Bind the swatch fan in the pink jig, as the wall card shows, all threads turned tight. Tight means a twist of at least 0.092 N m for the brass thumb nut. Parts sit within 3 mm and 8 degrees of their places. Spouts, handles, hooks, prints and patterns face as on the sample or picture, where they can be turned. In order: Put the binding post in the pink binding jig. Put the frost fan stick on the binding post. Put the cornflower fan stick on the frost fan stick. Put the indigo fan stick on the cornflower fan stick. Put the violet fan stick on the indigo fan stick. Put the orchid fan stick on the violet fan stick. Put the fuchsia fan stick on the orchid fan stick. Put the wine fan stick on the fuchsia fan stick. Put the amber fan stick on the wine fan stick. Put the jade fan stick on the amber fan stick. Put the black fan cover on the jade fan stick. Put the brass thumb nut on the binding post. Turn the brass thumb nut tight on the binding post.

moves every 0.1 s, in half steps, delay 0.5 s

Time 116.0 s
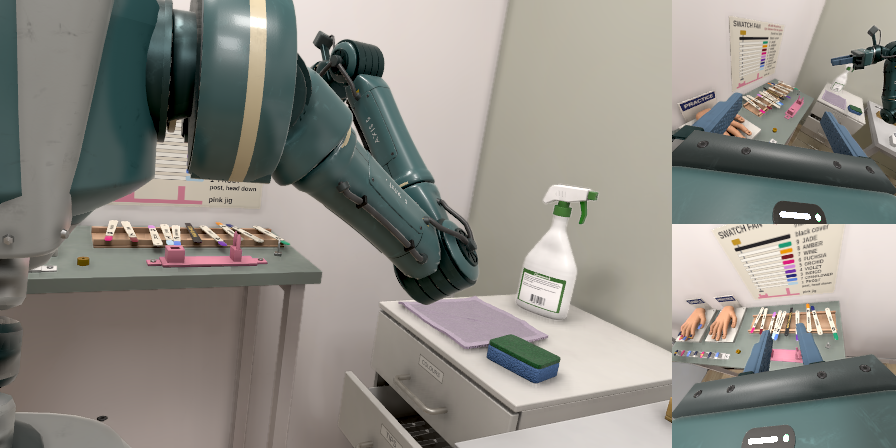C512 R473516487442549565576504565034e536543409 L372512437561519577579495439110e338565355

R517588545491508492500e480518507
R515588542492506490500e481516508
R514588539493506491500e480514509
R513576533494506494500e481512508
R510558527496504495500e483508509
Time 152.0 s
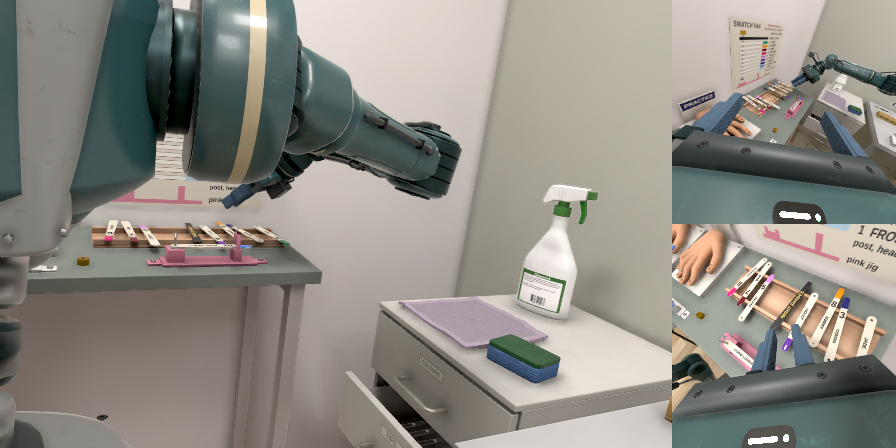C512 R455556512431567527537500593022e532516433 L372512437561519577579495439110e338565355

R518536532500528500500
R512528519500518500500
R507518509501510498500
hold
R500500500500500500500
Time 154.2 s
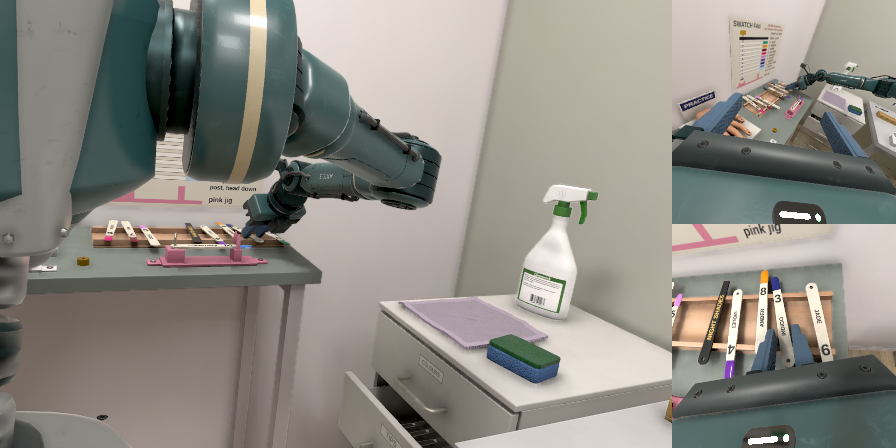C512 R464574530453568557577500564022e527521435 L372512437561519577579495439110e338565355

R500500500500500500494
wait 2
R500476496500510500500
R496452491500522500500
R493446484500530500500
R489454479500534500500
R491462476500538500500
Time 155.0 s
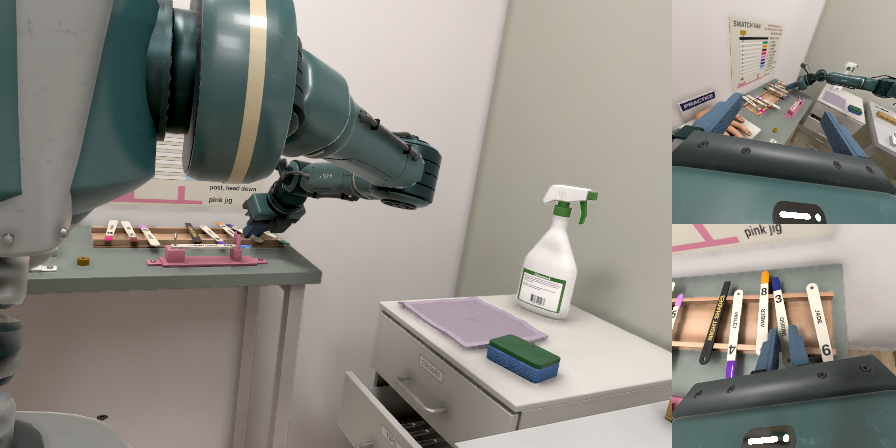C512 R463574530453568557577500564014e527521435 L372512437561519577579495439110e338565355

R489468475500538500500e498494503
R488478474500538500500
R486484473500538500500
R487488471500538500500
R488490469500538500500
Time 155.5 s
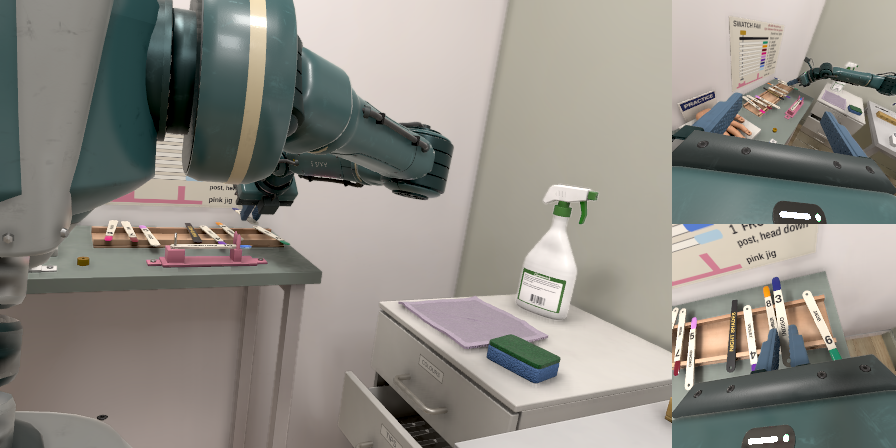C512 R462563526467567566590500545014e530517434 L372512437561519577579495439110e338565355

R486494468500538500500
R485496467500538500500
R486498466498538499500
R487500467498538499500
R485500467500536500500
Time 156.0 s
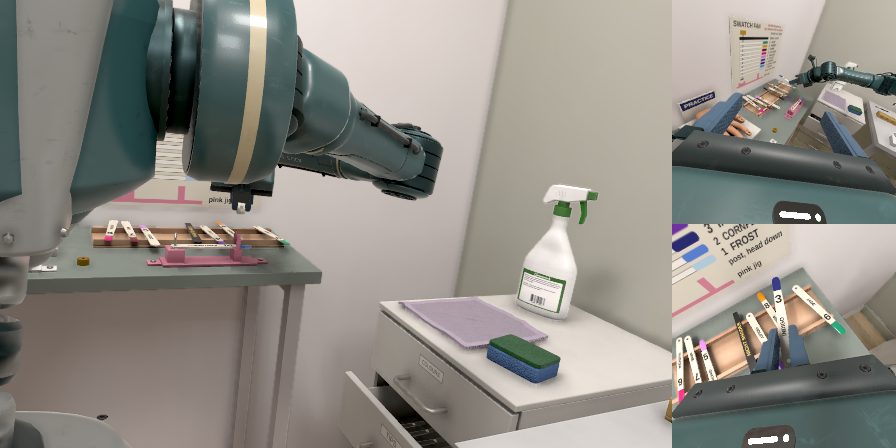C512 R459557518492567574599500511014e527518437 L372512437561519577579495439110e338565355

R485502467500536500500e452502522
R486502466500538500500e450490526
R486502466498538499500e451488524
R486504466498536499500e450490521
R486504466500536500500e449490519
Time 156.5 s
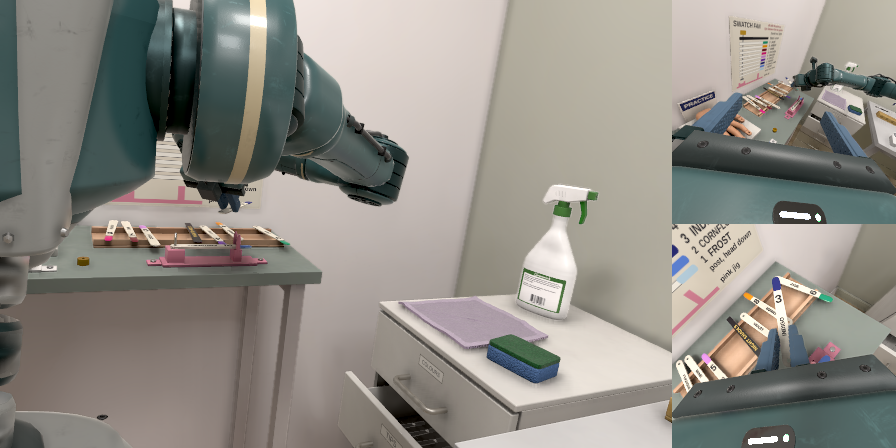C512 R455557510518567572597500476014e516522442 L372512437561519577579495439110e338565355

R484504465500536500500e448488518
R483506466498536499500e449474519
R483508466498536499500e447450522
R483510466500538500500e445436521
R485512467500538500500e447444515
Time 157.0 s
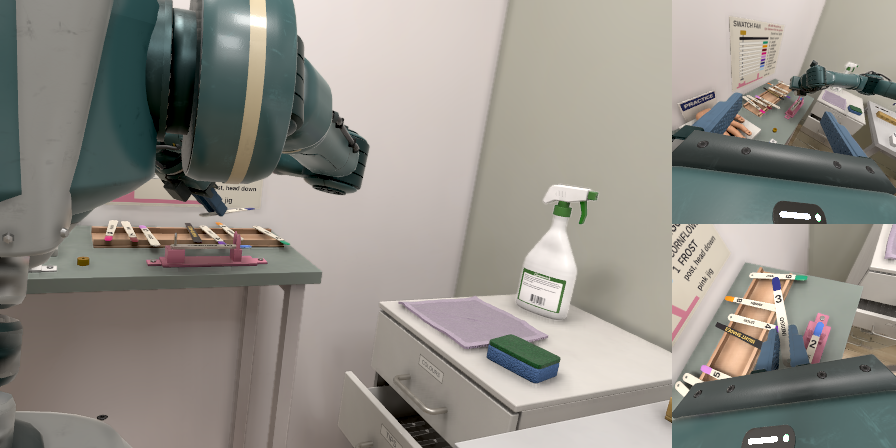C512 R451557500541567562583500445014e503521447 L372512437561519577579495439110e338565355

R486512468499536502500e451464508
R489512475499528502500e463480503
R493508484500518500500e478488501
R495504492500508500500e488498500
Re493498500
